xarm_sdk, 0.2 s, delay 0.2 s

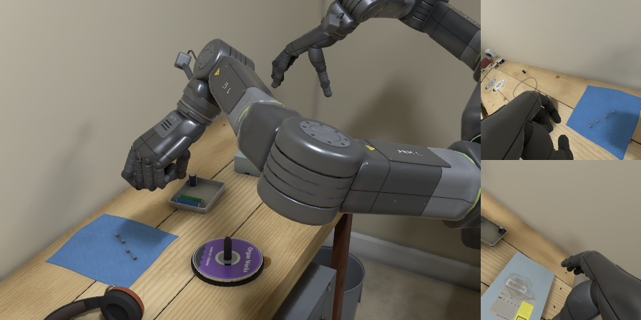R 479 -109 179, 0 0 -100, 100 0 0, 96, tips 15 -12 123, 21 106 124, 4 106 125, -13 107 122, -28 104 102. L 540 341 150, 8 -6 -99, -53 -85 1, 10, tips 18 -29 107, 18 -65 108, 6 -43 74, -10 -40 66, -21 -39 59. Camera 29 1051 664, 40 -79 -47, -89 -46 1
right.set_servo_cartesian([479.1, -108.7, 179.4, -179.9, 0.1, 89.9])
right.set_gripper_position(850)
right.move_thumb(14.9, -12.0, 123.1)
right.move_index(21.1, 105.6, 124.2)
right.move_middle(3.9, 106.3, 125.3)
right.move_ring(-12.6, 106.7, 121.6)
right.move_little(-28.2, 104.3, 102.2)
left.set_servo_cartesian([540.0, 341.2, 150.2, 179.5, -6.0, -31.9])
left.set_gripper_position(91)
left.move_thumb(17.6, -28.9, 106.8)
left.move_index(17.7, -65.1, 108.2)
left.move_middle(6.0, -43.2, 73.9)
left.move_ring(-9.7, -40.4, 66.3)
left.move_little(-21.0, -39.0, 59.4)

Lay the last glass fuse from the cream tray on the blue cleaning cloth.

finish()
